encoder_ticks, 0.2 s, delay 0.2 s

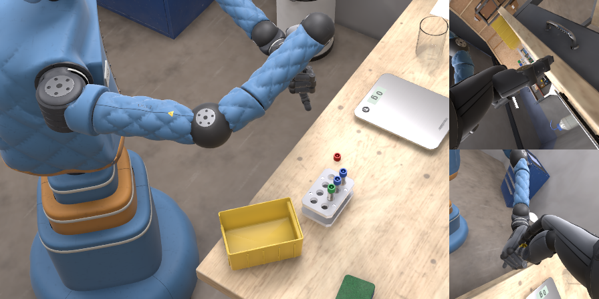R joints 97 30 -70 65 111 -86 -53, 602 -154 147, 0 0 -100, 0 100 0, 5, tips 20 37 123, 25 58 125, 6 59 126, -14 43 56. L joints 86 4 -101 62 55 18 -61, 668 -180 79, 85 -53 0, 53 85 0, 0, tips 104 -55 75, 25 -44 54, 6 -43 51, -14 -43 54. Torso joints 307. Camera 314 -1375 1409, 5 62 -78, 98 -17 -7
3151,2394,1251,2792,3312,1071,1445,5,20,37,123,25,58,125,6,59,126,-14,43,56,3028,2092,898,2752,2679,2256,1350,0,104,-55,75,25,-44,54,6,-43,51,-14,-43,54,307

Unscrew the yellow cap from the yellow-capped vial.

3178,2488,1196,2987,3195,1239,1834,0,19,65,109,23,42,118,6,42,118,-13,43,56,3030,2092,893,2753,2677,2261,1354,0,104,-55,75,25,-46,54,6,-45,50,-14,-45,52,307
